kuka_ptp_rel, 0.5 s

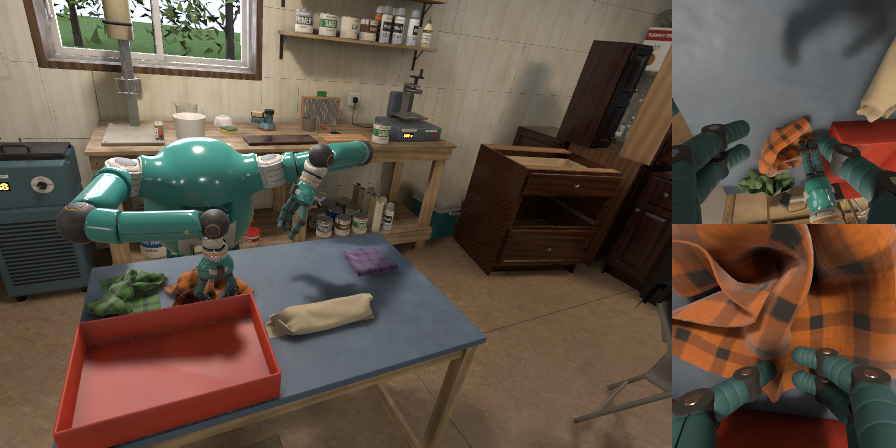R joints 118 44 -72 95 92 -93 -24, 511 -22 16, 0 -1 -100, -20 98 -1, 12, tips 0 -15 143, 12 15 145, -12 14 145. L joints 123 102 -67 128 -58 73 56, 419 198 160, 14 -42 -90, 99 2 14, 59, tips 0 39 145, 12 -37 147, -12 -38 146. Torso joints 322. Base. Camera 1330 -113 689, -79 40 -46, 40 91 11

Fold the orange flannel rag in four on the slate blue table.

R: PTP_REL {A1 0.00, A2 -0.03, A3 -0.02, A4 -0.06, A5 0.00, A6 0.01, A7 -0.03}
R: GRIP(9.0)
R: SET_thumb({thumb_x 0.0, thumb_y 8.5, thumb_z -2.2})
R: SET_index({index_x 0.0, index_y -7.3, index_z -2.0})
R: SET_middle({middle_x 0.0, middle_y -7.2, middle_z -2.1})
L: GRIP(59.7)
